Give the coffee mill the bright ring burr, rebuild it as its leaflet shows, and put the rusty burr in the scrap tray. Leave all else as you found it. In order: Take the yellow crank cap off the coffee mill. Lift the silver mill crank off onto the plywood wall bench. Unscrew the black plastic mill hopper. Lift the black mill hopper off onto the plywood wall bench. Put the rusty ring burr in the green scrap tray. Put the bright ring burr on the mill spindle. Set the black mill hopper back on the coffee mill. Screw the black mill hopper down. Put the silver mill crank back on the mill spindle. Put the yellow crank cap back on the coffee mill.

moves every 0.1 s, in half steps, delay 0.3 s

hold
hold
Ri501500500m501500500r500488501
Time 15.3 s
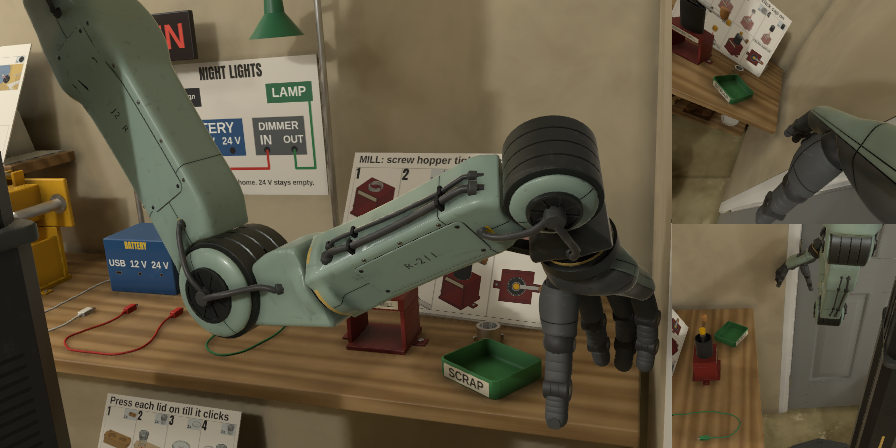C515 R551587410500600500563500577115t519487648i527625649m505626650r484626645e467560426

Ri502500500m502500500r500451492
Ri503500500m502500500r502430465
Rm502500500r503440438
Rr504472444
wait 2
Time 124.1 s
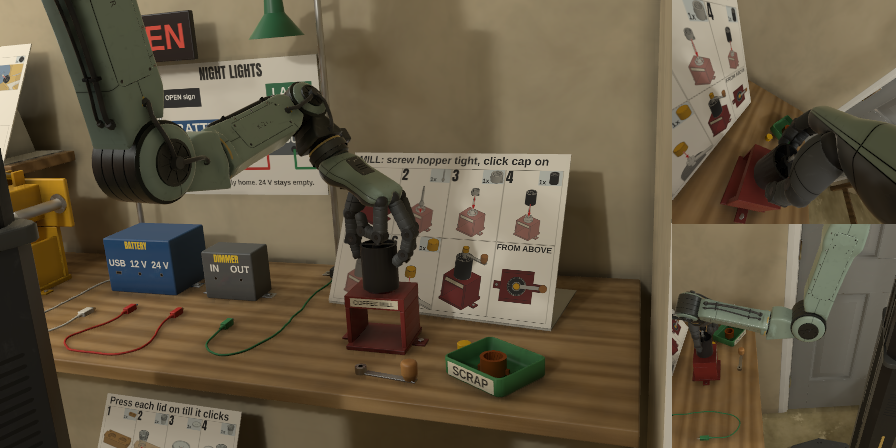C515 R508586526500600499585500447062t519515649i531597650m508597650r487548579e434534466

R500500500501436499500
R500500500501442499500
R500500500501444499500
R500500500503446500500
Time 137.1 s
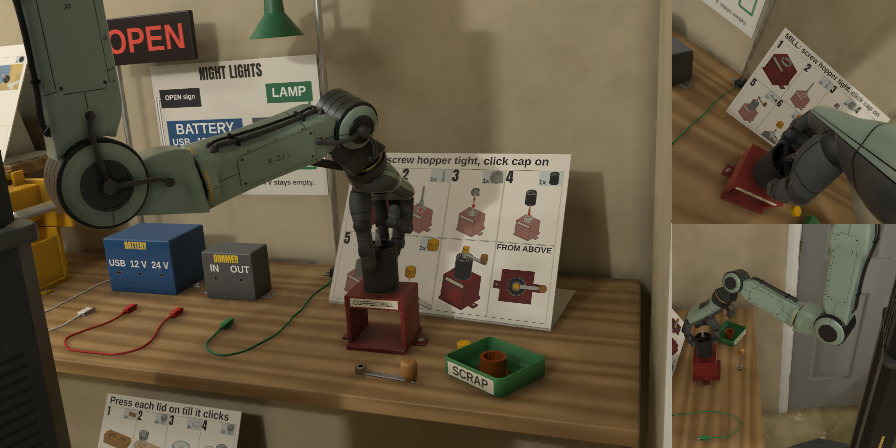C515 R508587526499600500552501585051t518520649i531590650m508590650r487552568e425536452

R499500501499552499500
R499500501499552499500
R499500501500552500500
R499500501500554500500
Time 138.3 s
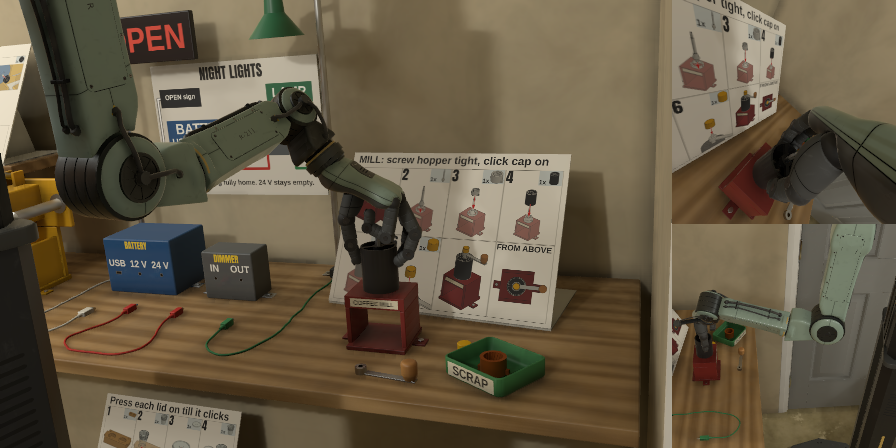C515 R508587526500600501596500472050t519520649i531590650m509589650r487552568e428535457

R501500504499538501500
R500500503499518501500
Rt505531493m500485496
hold
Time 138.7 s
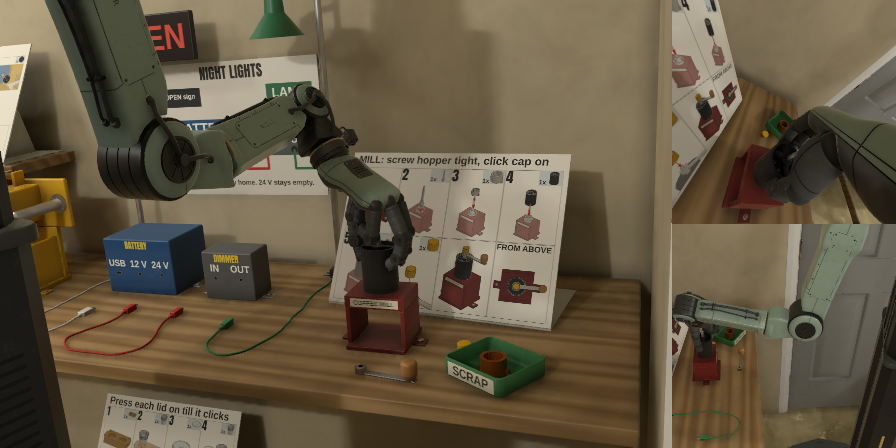C515 R507587526501600500571500429050t519520649i530590650m508589650r487552568e436533470

hold
Rt502519497i499490498m500491498
Rt500503500i500498500m500498500
Rt500499500i500501500m500501500
hold
Rt500499500i500501500m500501500
R501500501
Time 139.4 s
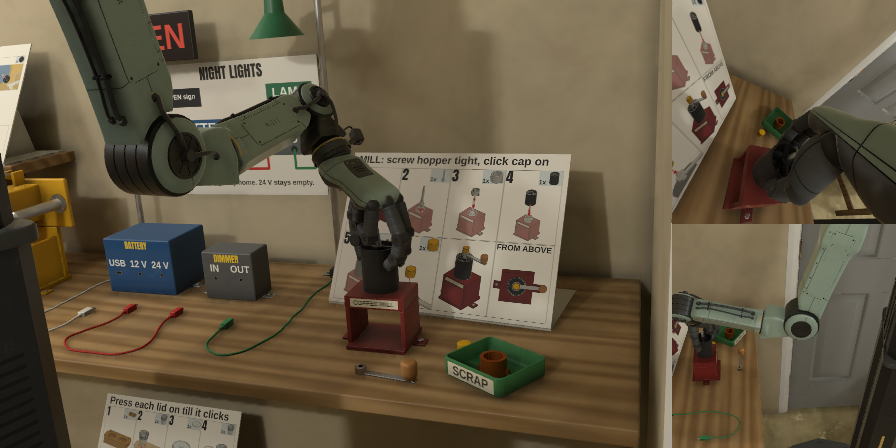C515 R507587526500600500567500426053t520519649i531591650m508591650r487552568e438533473

Rt500496500i500504500m500504500
Ri500505500m500506500r500498505
Rt500498500i500504500m500505499r500499506
Ri500501500m500502500r500499506
R500500500500494500500t500501500m500499500r500499506
R500500500500480500500i500499500r500498505
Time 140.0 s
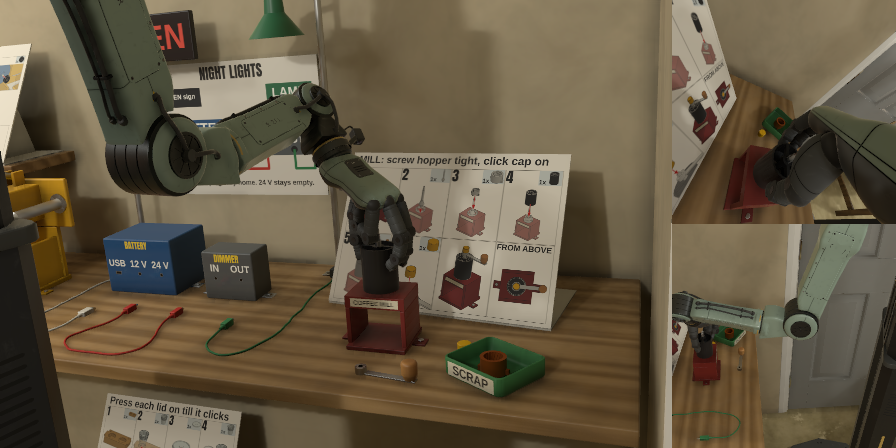C515 R508587526500600500567500426061t519515649i531596650m508595650r487552569e438533473

R500500500500460500500r500498505
R499500499501436501500
R499500499501422501500
R499500499501424499500
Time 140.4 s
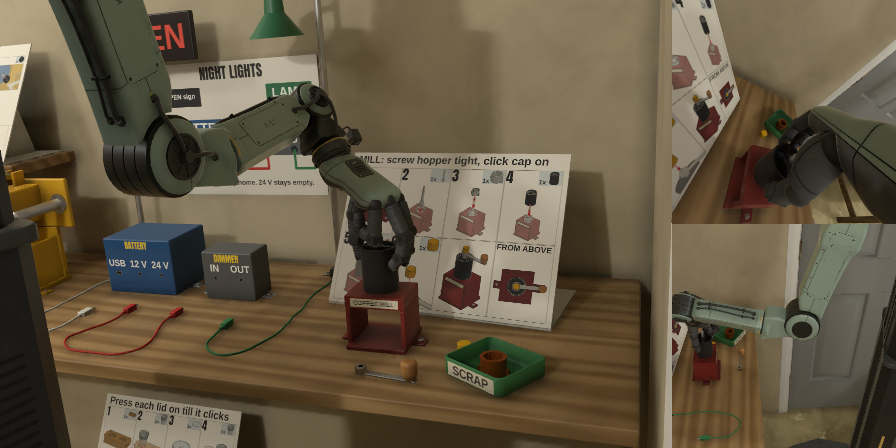C515 R508587526500600500572500431062t519515649i531597650m508596650r487550577e437533471

R499500499501428499500
R500500500501432499500
R500500500501438499500
R499500499503442500500
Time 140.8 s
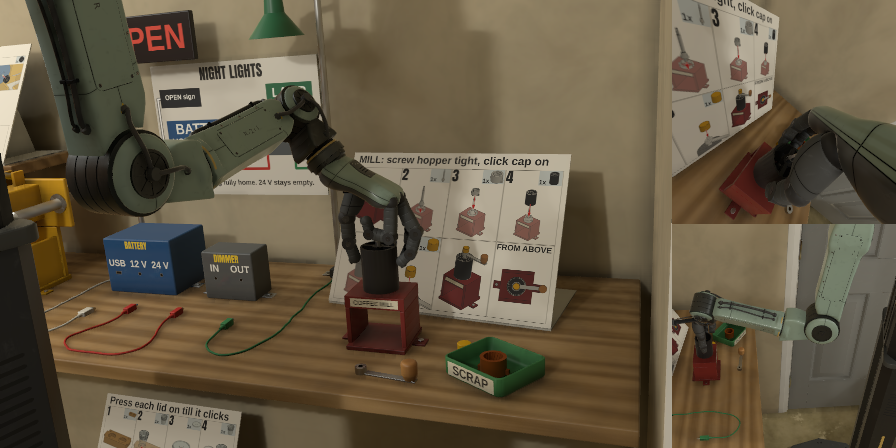C515 R507587526499600499599501483061t519516649i531596650m508596650r487548580e428536455

R499500499503444500500
R501500499503446500500
R501500499501448499500
R500500500500448500500
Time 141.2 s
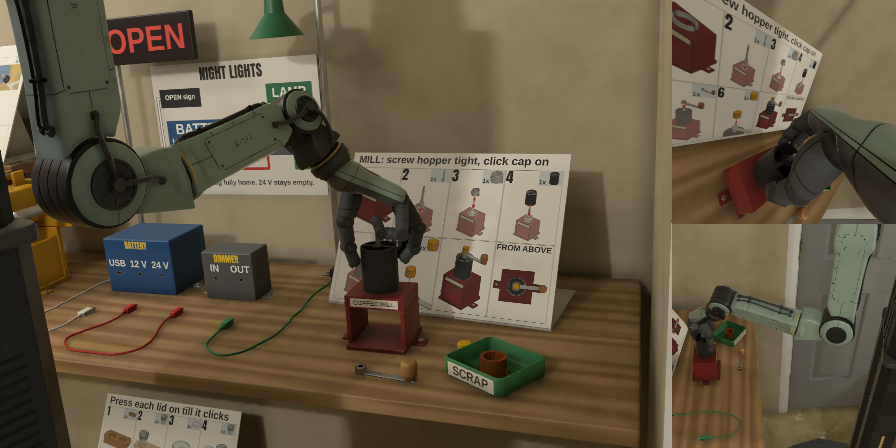C515 R507587526499600499595501530061t519516649i531596650m508596650r487548580e422536449

R500500500501450501500
R500500500501450501500
R500500500500448500500
R500500500500448500500
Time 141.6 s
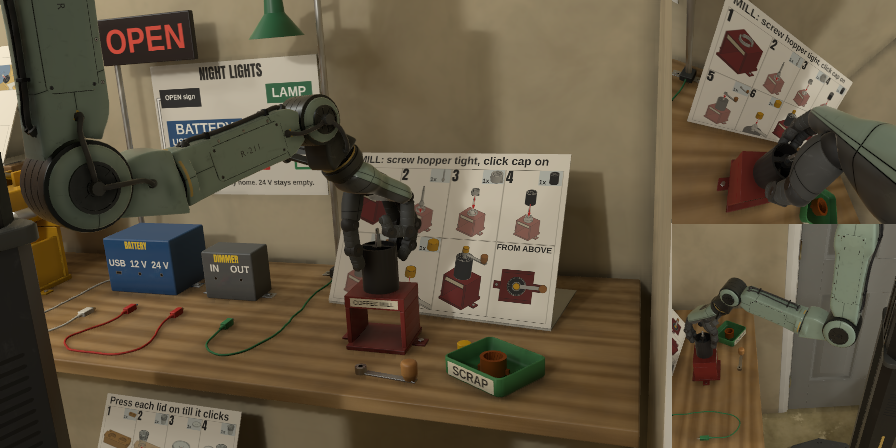C515 R507587526500600499579501562061t519516649i531596650m508596650r487548580e421535449

R500502500501446501500
R503500500501440501500
R501500499500436500500
R500500500499432501500
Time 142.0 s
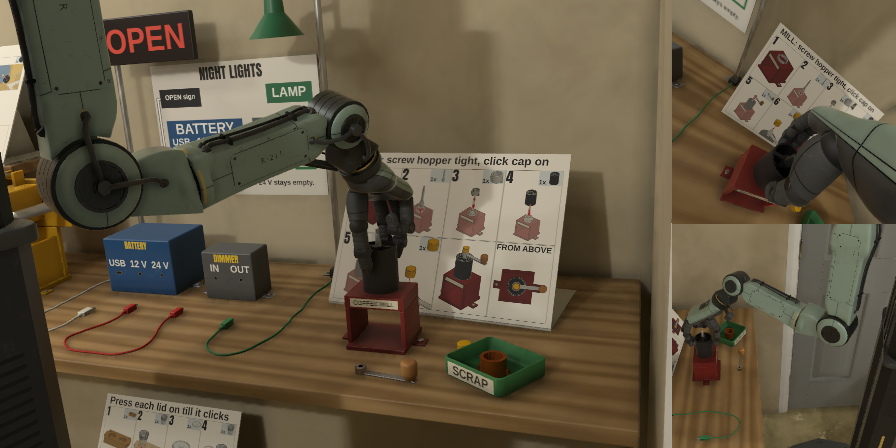C515 R507587526500600499549500587061t519516649i531596650m508596650r487548580e424536452

R500500500500424503500
R501500499500416503500
R501500499499410501500
R501498501499410501500
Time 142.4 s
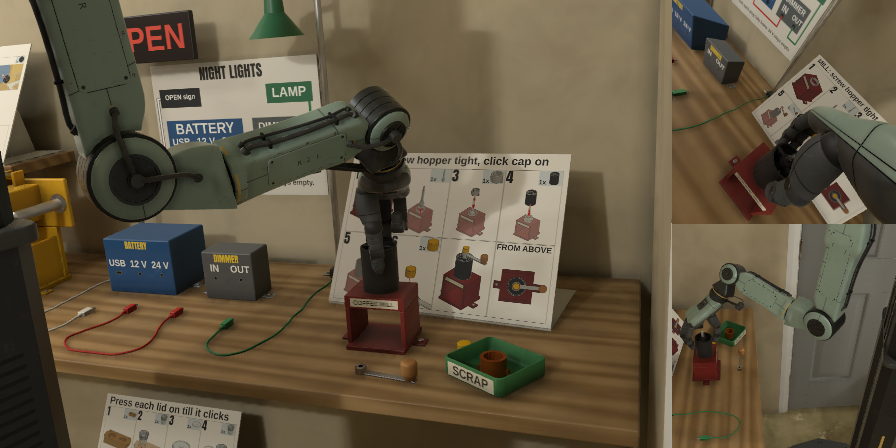C515 R507587526501600500495500600061t519516649i531596650m508596650r487548580e439534459

R500498500497428503500
R500498500497452503500
R499500499499476501500
hold
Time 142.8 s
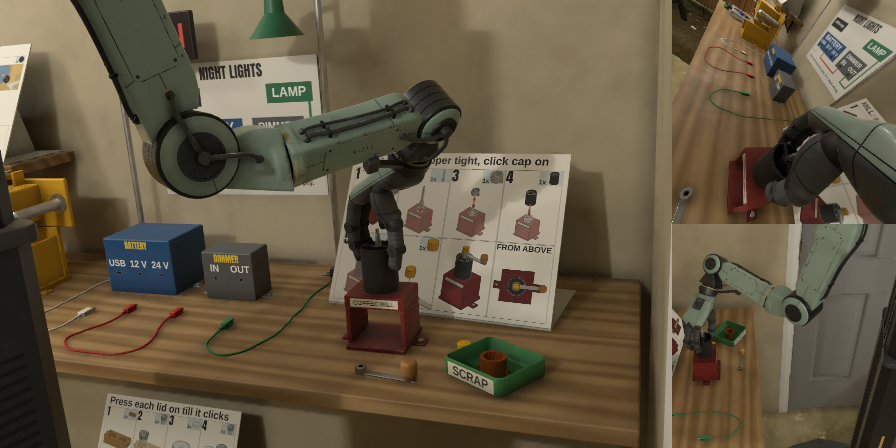C515 R508587526501600501440500580061t519516649i531596650m508596650r487548580e453531466

R499500499
hold
Rt500502500i500498500m500498500
Rt500505500i500495500m500494500
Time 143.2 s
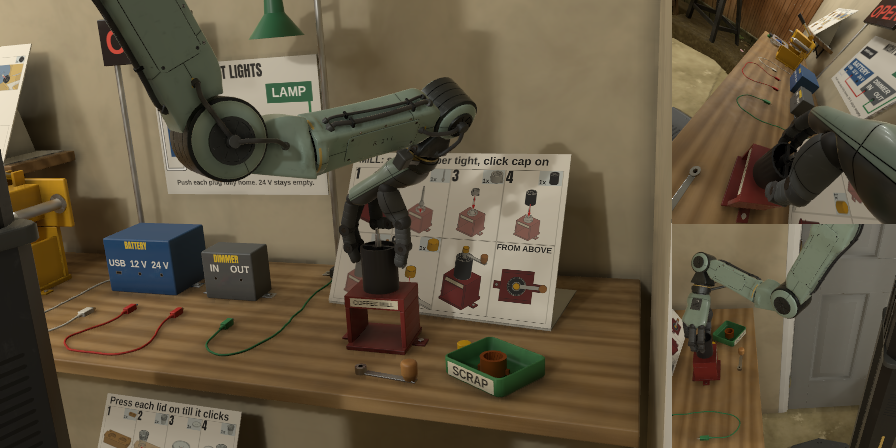C515 R507587526500600500424500565061t519516649i531596650m508596650r487548580e459528470

Ri500495500
Rt500505500i500495500m500494500
Rt500500499i500499500m500499500
Rt501515498i499492499m500492498r500500498
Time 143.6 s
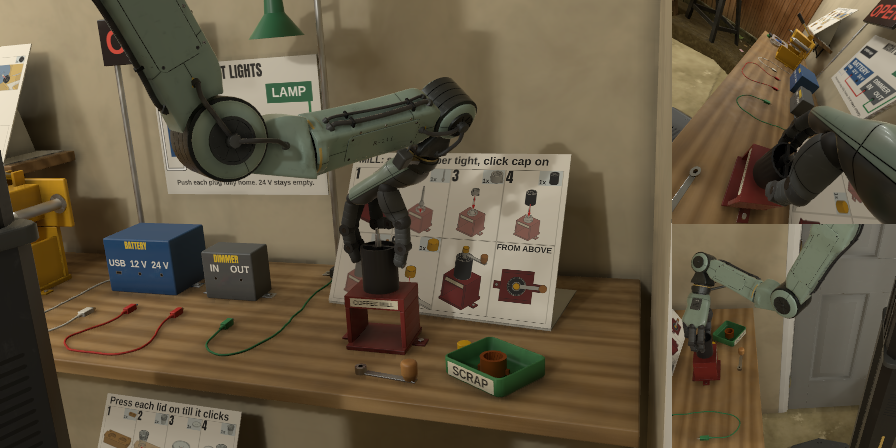C515 R508587526500600500424500565058t519517649i531594650m508594650r487548580e459528470

Rt503532493i499485497m500485495r500500496
Rt504543488i498478495m500479493
R500498500500502500500r500500496
R500500500500516500500t504543487i498477495m499477493r500500497
R499500501500534500500r500500497
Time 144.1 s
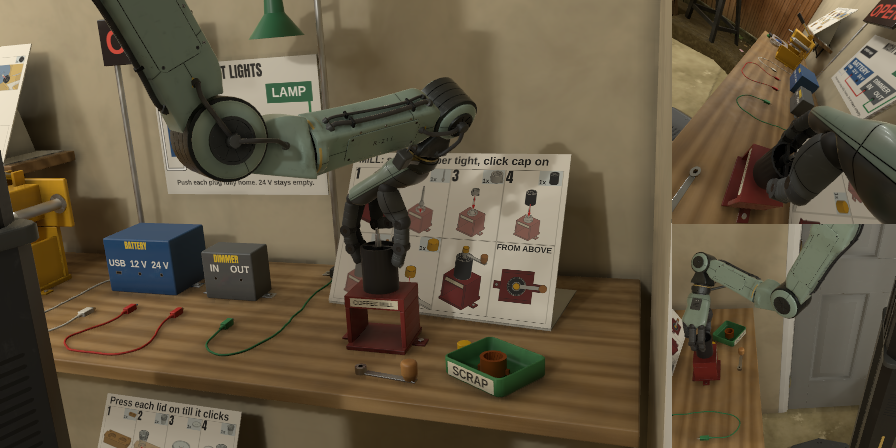C515 R508587526500600500424500565050t519521649i531590650m508590650r487548576e459528470

R499500501499562499500r500501497
R500500500499584499500
R499500499501590499500t504544486m500479492r500501497
R499500499501586499500
